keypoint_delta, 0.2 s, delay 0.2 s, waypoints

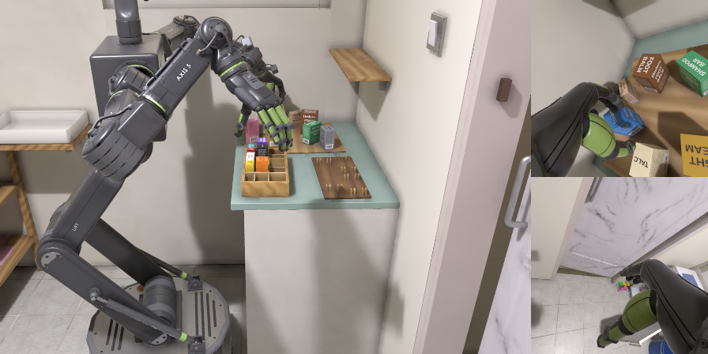R -6 364 904, 0 100 -1, 87 0 -49, 96, tips 15 -12 123, 21 106 124, 4 106 125, -13 107 122, -28 104 102. L 32 567 1773, -1 100 3, -71 2 -70, 55, tips 15 -12 124, 24 -81 126, 7 -82 126, -10 -40 66, -22 -39 60. Base. Camera 708, 0 45 89, 100 0 0

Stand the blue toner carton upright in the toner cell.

R501501500499501499500501501t500500500 L507508553505499485499501503t500500500i500500500m500500500r500500501l501501500 B500500500
